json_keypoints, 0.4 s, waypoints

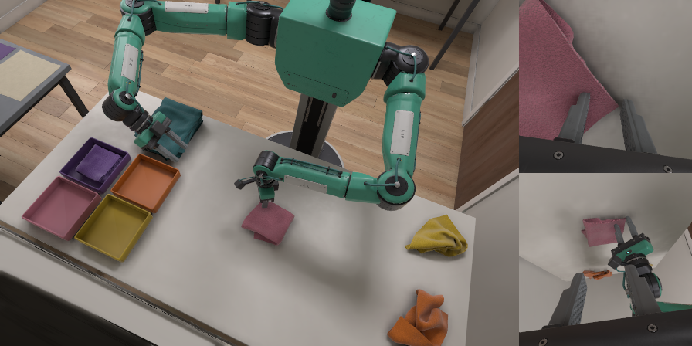R 577 -294 250, -3 74 -67, -100 -3 0, 43. L 513 -25 23, 9 5 -99, -84 -54 -10, 35. Base. Camera 976 118 1049, -47 -17 -86, -41 91 4
{"right": {"points": [580.7, -383.6, 330.5, 609.0, -293.4, 250.2, 545.7, -295.5, 250.5]}, "left": {"points": [501.4, -31.4, 142.0, 489.7, -40.2, 19.8, 535.4, -10.8, 25.5]}, "base": [0.0, 0.0, 0.000]}

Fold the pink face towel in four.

{"left": {"points": [501.5, -31.4, 132.0, 489.8, -40.2, 9.8, 535.3, -10.8, 15.5]}, "base": [-0.1, 0.3, 0.000]}
